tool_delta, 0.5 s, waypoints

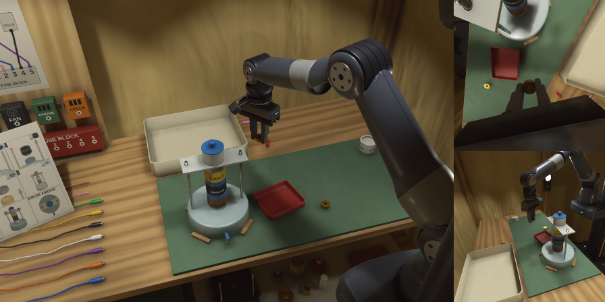R 59 751 963, 0 100 0, -78 0 62, 25. Base. Camera 1761, -3 64 77, 100 5 0

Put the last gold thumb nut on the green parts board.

R401449629500500565495
